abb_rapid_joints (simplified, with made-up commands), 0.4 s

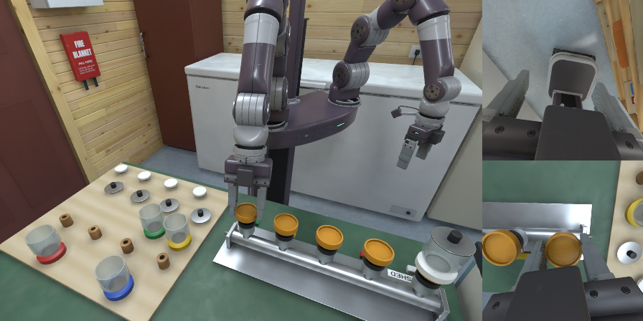R joints 43 2 37 103 0 21 -1, 343 -454 133, 20 -19 -96, -68 -73 0, 50. L joints -9 16 23 111 0 30 10, 392 134 95, 0 0 -100, 0 -100 0, 94. Torso joints 658. Base. Camera 695 -672 537, -72 42 -54, 51 86 -2
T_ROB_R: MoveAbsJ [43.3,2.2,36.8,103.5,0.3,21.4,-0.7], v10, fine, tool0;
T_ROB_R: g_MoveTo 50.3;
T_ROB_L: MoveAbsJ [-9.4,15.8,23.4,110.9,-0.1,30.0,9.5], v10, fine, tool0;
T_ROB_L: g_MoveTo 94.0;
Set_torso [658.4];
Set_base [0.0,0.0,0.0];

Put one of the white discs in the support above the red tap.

T_ROB_R: MoveAbsJ [43.3,2.4,36.9,103.4,0.3,21.3,-0.6], v10, fine, tool0;
T_ROB_R: g_MoveTo 63.3;
Set_base [0.1,0.1,0.0];
